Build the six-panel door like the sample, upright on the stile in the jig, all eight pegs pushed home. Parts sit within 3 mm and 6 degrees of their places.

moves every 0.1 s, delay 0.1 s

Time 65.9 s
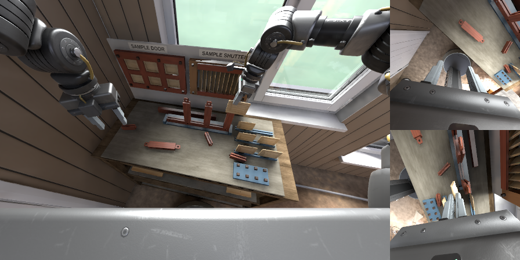C555 R544606363483598504522500598005e602526318 L435585314500600500596500528057e378500293 E500554

R465481523500500498500e451487511
R471488525500500498500
R482497523
R491504518
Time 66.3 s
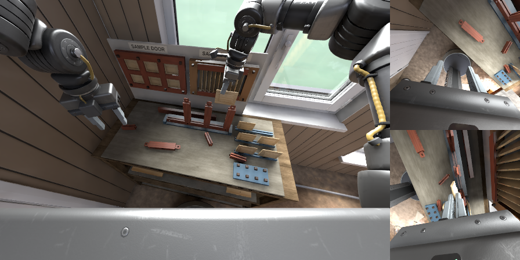C555 R531599373486599503522500598005e582521323 L435585314500600500596500528057e378500293 E500554

R498505510
hold
hold
hold
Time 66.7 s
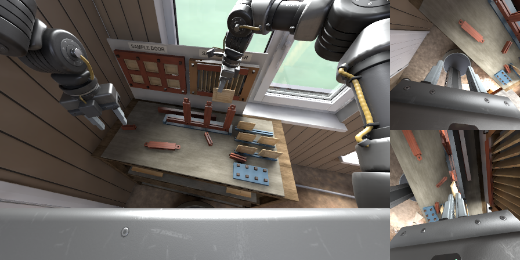C555 R529601377486599503522500598005e575523325 L435585314500600500596500528057e378500293 E500554

hold
hold
R500502501499501500500
R500505501498501500500
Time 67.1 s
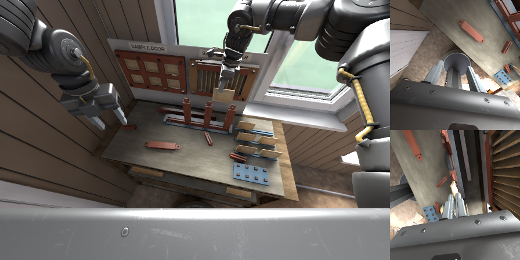C555 R529601377486599503522500598005e576523325 L435585314500600500596500528057e378500293 E500554

R499511500
R499517500
R500520500
R501520500
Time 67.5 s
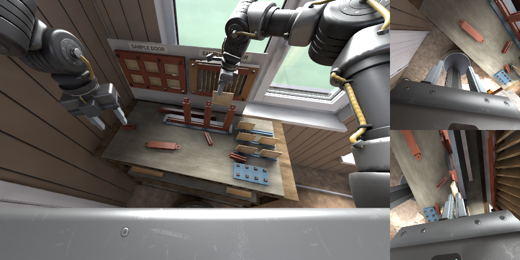C555 R529606377486599502523502597005e575526326 L435585314500600500596500528057e378500293 E500554

R501520499
R500521499
R500528500
R500535500
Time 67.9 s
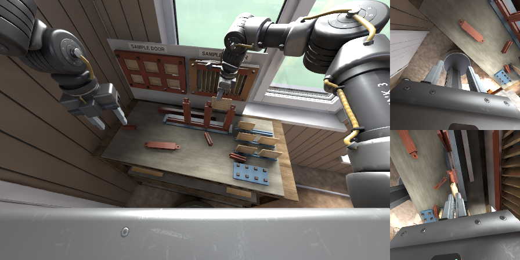C555 R529615377486599502523501597005e575531327 L435585314500600500596500528057e378500293 E500554

R500541500
R500543500
R500544500
R500544499
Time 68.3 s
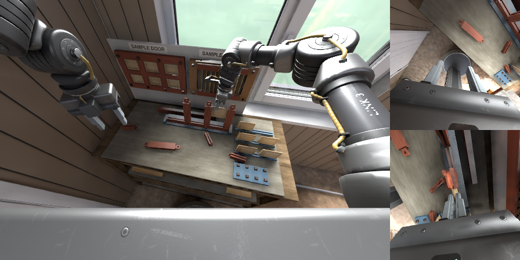C555 R529633377486599501523502597005e575542329 L435585314500600500596500528057e378500293 E500554

R500539500
R500533500
R501526500
R500519499
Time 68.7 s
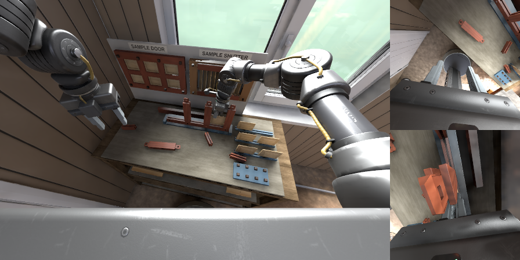C555 R529648377486599502523502597005e573553330 L435585314500600500596500528057e378500293 E500554

R500510500
hold
hold
hold
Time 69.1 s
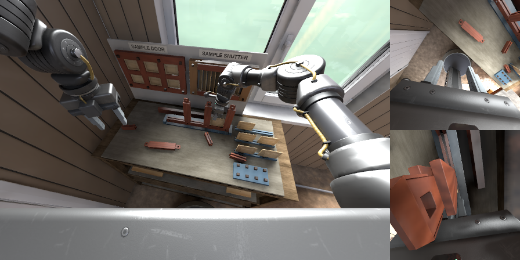C555 R529652377486599502523501597005e572556330 L435585314500600500596500528057e378500293 E500554

R500502500499500500517
hold
R500502499500500500500
R500500500
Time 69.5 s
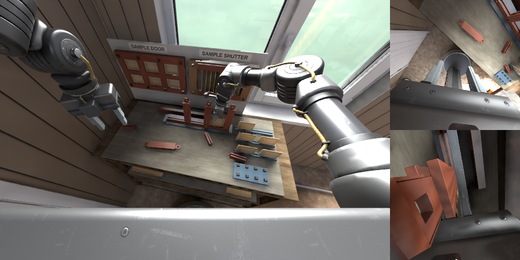C555 R529652377486599501522502597022e571557330 L435585314500600500596500528057e378500293 E500554

R500497500
R500488500
R500477497
R497472484
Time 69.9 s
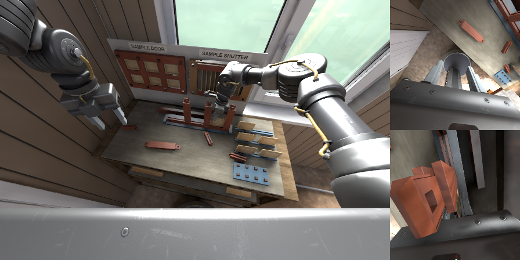C555 R529649377486599502523502597022e572556330 L435585314500600500596500528057e378500293 E500554

R494473468500500500508
R493479456
R496486451500501499500
R503496450499501498500
